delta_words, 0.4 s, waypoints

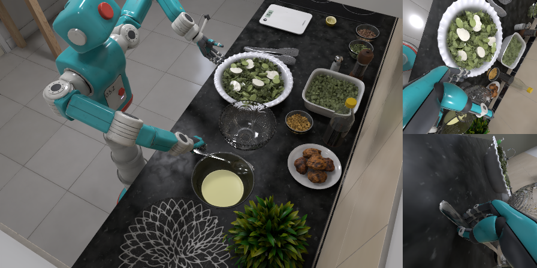R -61 1016 645, 13 99 -5, 57 -3 82, 14, tips 10 18 82, 14 42 83, 3 42 83, -8 41 81, -18 47 73. L 39 776 892, 84 7 -54, -8 -97 -25, 63, tips 10 8 81, 14 -69 82, 3 -70 83, -8 -70 80, -19 -69 68. Camera 1936, -4 82 58, 100 4 0

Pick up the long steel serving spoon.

R right 0 tipaway 0 close 10t501508498i500494500m500495499r500498500l500488499 L right 0
